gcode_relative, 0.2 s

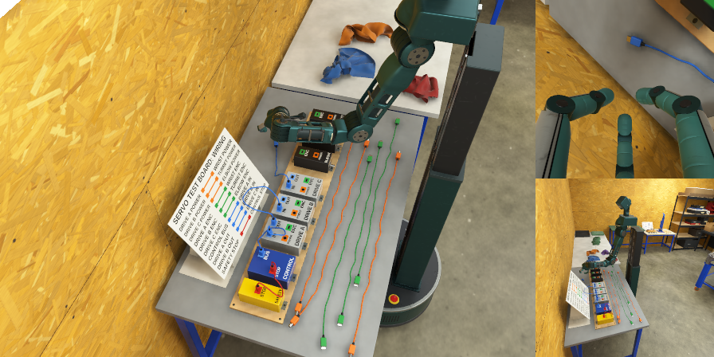R 527 23 187, 40 -38 -84, 0 91 -41, 31, tips 0 -24 153, 21 12 152, -20 12 152. Base. Camera 43 1266 1556, 24 -58 -78, -94 -32 -5

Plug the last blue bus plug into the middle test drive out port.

G91 G1 X0.0 Y-0.1 Z-8.6 A0.0 B0.0 C0.0 S31.3
